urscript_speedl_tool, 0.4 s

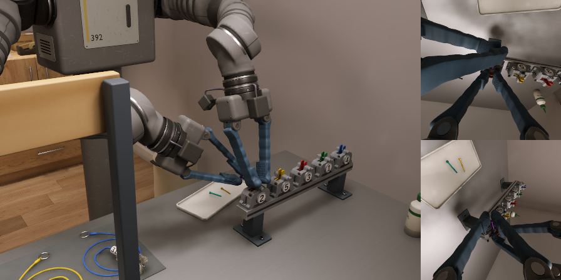R 63 364 679, 78 56 28, 46 -82 34, 4. L 99 349 635, 22 94 -27, 78 0 63, 8. Camera 477, 1 39 92, 100 -3 0

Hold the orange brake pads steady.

speedl(in_tool([0.022, 0.001, -0.006, 0.00, 0.00, 0.00]), a=5) # right
rq_move(255) # right
speedl(in_tool([0.000, 0.000, 0.000, 0.00, 0.00, 0.00]), a=5) # left
rq_move(239) # left
